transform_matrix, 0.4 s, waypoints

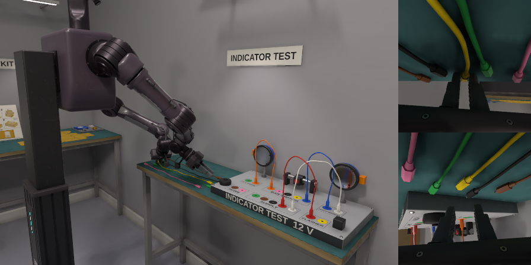R 543 -209 853, 44 -65 -62, 83 55 0, 27. L 535 210 818, 28 71 -65, -93 36 0, 12. Base. Camera -358 -1082 1316, 67 71 -21, 73 -68 1
right matrix: -0.340 0.832 0.437 0.543 0.514 0.554 -0.654 -0.209 -0.787 0.002 -0.617 0.853; gripper: 0.027
left matrix: -0.233 -0.933 0.275 0.535 -0.608 0.360 0.707 0.210 -0.759 -0.003 -0.651 0.818; gripper: 0.012
base: 0.000 0.000 0.000

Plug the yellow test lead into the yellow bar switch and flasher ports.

right matrix: -0.209 0.942 0.263 0.542 0.581 0.336 -0.741 -0.208 -0.787 -0.002 -0.617 0.841
left matrix: -0.385 -0.891 0.243 0.535 -0.758 0.455 0.468 0.201 -0.527 -0.004 -0.850 0.840; gripper: 0.000
